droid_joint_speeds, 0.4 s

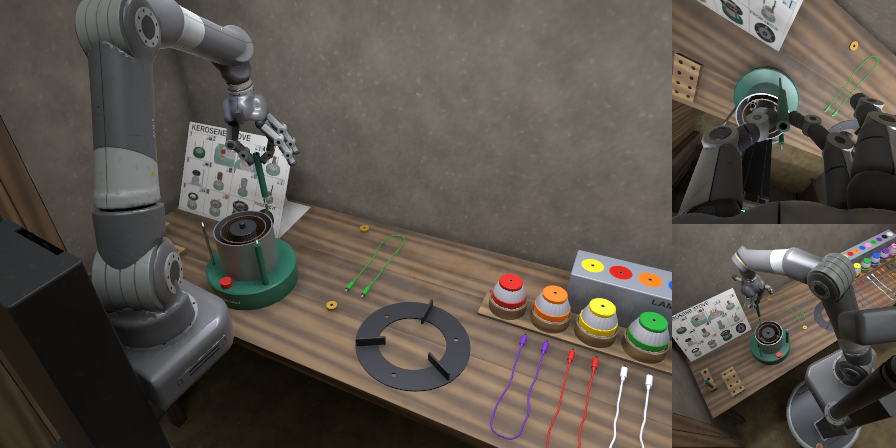R joints -32 23 -10 95 -19 73 61, 572 214 1138, 3 -4 -100, 52 -85 5, 11, tips 0 -20 175, 30 95 176, 0 15 177, -30 94 176. Torso joints 834. Base. Camera -260 -678 1764, 64 50 -58, 57 -82 -8

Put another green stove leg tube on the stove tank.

[0.05, 0.02, 0.02, 0.02, 0.08, -0.04, -0.05, 1.00, 0.000, 0.000, 0.000, 0.000, 0.000, 0.000, 0.000, 0.000, 0.000, 0.000, 0.000, 0.000, 0.000, 0.000, 0.000, 0.000]
